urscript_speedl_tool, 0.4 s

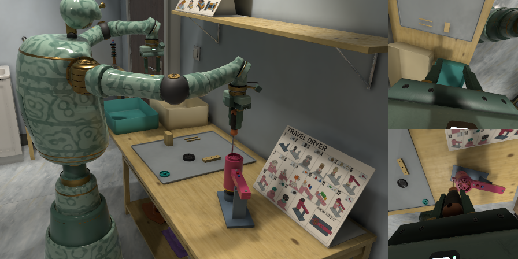R 170 481 1248, 1 100 0, 52 0 -85, 33. L -199 402 1759, 0 100 -1, -89 0 -46, 50. Base. Camera 792, 1 38 93, 100 -3 0

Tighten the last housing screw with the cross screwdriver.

speedl(in_tool([-0.001, 0.009, 0.001, -0.02, 0.00, 2.14]), a=5) # right
rq_move(202) # right
speedl(in_tool([0.000, 0.000, 0.000, 0.00, 0.00, 0.00]), a=5) # left
rq_move(138) # left
set_base([0.000, 0.000, 0.000])
